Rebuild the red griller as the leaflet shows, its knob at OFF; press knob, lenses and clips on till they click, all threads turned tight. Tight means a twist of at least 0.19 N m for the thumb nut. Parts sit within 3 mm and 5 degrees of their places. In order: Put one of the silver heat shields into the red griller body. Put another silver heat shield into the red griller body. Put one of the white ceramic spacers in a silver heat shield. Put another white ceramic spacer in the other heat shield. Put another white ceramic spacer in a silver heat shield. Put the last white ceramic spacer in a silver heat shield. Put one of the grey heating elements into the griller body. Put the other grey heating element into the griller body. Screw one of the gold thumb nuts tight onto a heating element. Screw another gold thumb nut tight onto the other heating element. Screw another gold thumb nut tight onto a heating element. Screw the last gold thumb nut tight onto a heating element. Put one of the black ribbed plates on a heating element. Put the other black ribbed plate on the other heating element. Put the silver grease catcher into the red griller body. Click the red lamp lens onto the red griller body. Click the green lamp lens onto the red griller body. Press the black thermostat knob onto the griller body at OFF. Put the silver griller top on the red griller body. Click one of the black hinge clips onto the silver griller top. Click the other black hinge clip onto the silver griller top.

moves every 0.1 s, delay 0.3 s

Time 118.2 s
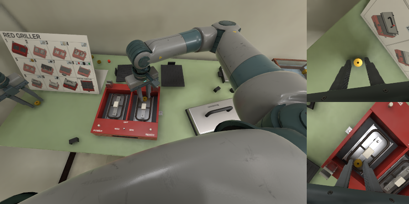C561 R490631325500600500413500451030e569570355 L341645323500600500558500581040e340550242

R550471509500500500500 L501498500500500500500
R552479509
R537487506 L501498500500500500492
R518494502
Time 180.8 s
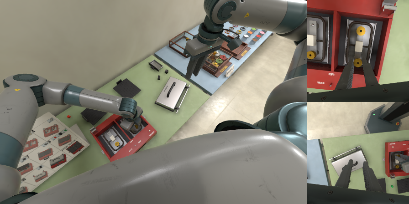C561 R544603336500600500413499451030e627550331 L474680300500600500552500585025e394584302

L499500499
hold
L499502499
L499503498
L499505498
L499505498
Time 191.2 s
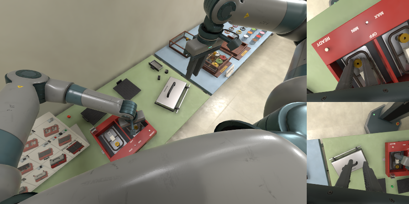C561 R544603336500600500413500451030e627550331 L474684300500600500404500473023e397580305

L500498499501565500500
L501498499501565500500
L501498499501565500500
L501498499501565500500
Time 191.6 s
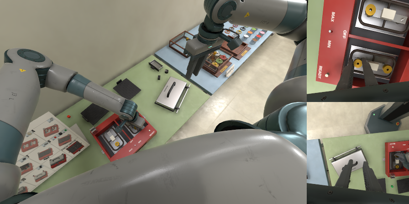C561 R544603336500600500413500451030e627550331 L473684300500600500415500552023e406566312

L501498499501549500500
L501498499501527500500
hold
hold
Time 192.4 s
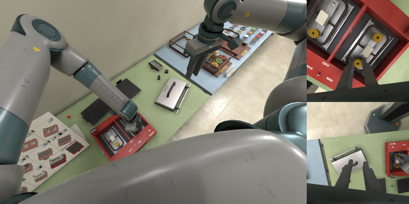C561 R544603335500600500413499451030e627550331 L473684300500600500504500600023e423550318

hold
L499500499500498500500
L499500499500483500500e483514496
L499500499500461500500e465527491
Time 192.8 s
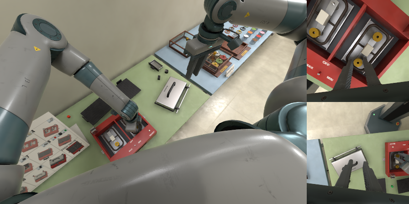C561 R544603335499600500413499451030e627550331 L473683300500600500504500600030e424550319

L499500499500444500500
L498499499501437500500
L499499499501436500500
L500499498501435500500
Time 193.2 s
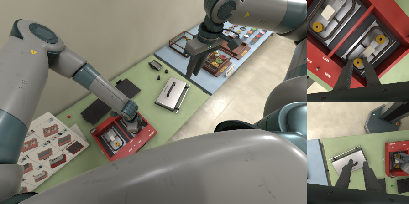C561 R544603336499600500413499451030e627550331 L473684300500600500484500599030e418554317

L500500499500435499500
L499500499500435499500
L499500499501435500500
L499500499501435500500
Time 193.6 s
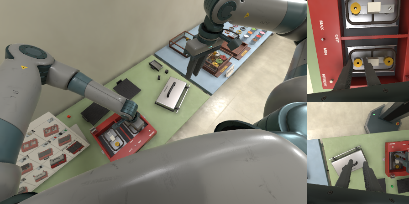C561 R544603336500600500413499451030e627550331 L474684300500600500418500557030e406567312

L500500498500435500500
L499500499500435500500
L499500499500435500500
L499499499501435500500
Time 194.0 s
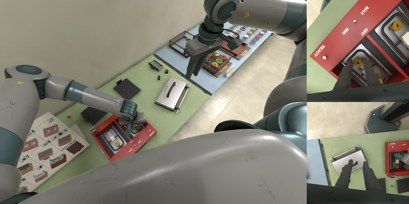C561 R544603336499600500413499451030e627550331 L474684300500600500402500478030e397580305

L499499499501435500500
L499500499500435500500
L500500499500435500500
L500500499500435500500
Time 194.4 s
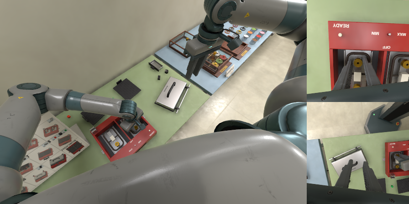C561 R544603336499600500413499451030e627550331 L474684300500600500450500414030e392592297

L499500499500436500500e500530477
L499500498500436500500
L499499499501435500500
L499499498501435500500
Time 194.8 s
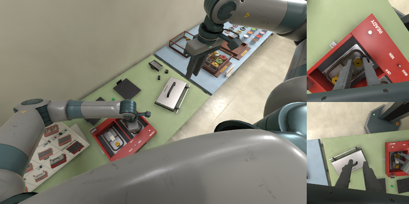C561 R544603336499600500413499451030e627550331 L474684300500600500529500404030e391605288

L499500499500435500500e507530474
L499500499500435500500
L499500499500435500500
L500500499501436500500
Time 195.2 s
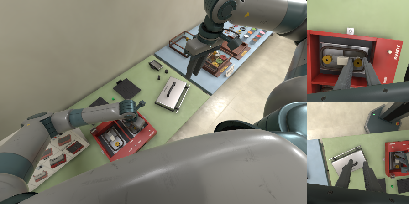C561 R544603336499600500413499451030e627550331 L474683300500600500590500456030e392616278

L499500498501452500500
L499500498501474500500e506509490
L499499499500491500500
L499499500500498500485
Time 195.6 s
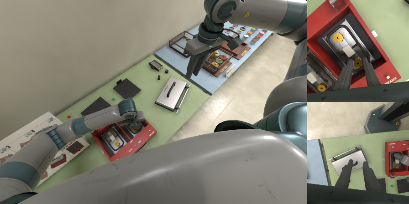C561 R544603336499600500413499451030e627550331 L474683300500600500593500536030e396627268

hold
hold
L500499498
hold
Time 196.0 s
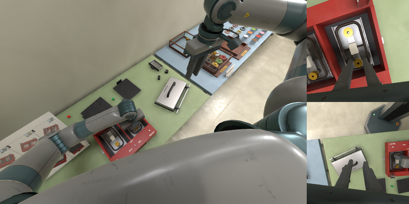C561 R544603336500600500413499451030e627550331 L473684300500600500582500557030e397630265

hold
L499499498500501500500
L499499498500517500492
L500499498501539500500
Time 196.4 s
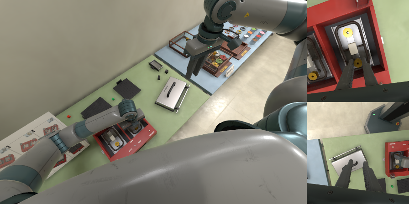C561 R544603336499600500413499451030e627550331 L473684300500600500583500556023e397630265

L500499498501556500500
L500499498500563500500
L499499498500565501500e489467531
L499499498500565501500
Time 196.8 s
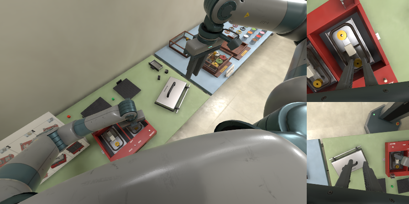C561 R544603336500600500413499451030e627550331 L474684300500600501595500530023e396628268

L499499498500565501500
L499499498500565501500
L499499498500565501500
L499499498500565501500e500465528
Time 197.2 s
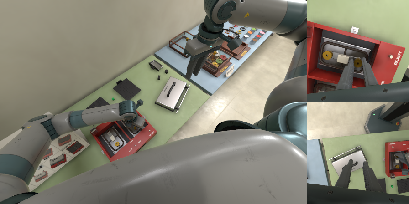C561 R544603336500600500413499451030e627550331 L474684300501600501587500451023e391617278

L499499498500565501500
L499499499501565501500
L499499499501565501500
L499499499501566500500
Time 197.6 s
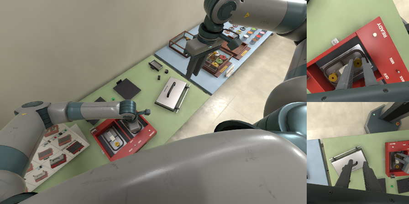C561 R544603336500600500413499451030e627550331 L474684300501600500533500406023e390605287

L499499499501566500500
L499498499501565500500
L499498499501565500500
L499498499501565501500e517462524
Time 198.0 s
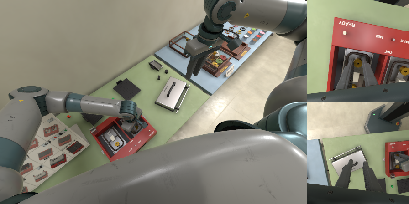C561 R544603336500600500413500451030e627550331 L474684300500600500444500417023e392593296

L500498499501565501500
L500498499501565500500
L500498499500565500500
L500498499500565500500
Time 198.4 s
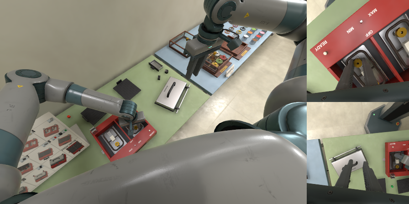C561 R544603336500600500413500451030e627550331 L474684300500600500401500484023e396581304

L500498499501565500500
L501498499501565500500
L501498499501565500500
L501498499501565500500
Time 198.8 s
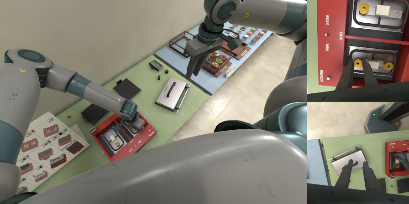C561 R544603336500600500413500451030e627550331 L473684300500600500421500562023e405568311

L501498499501549500500
L501498499500527500500
hold
hold
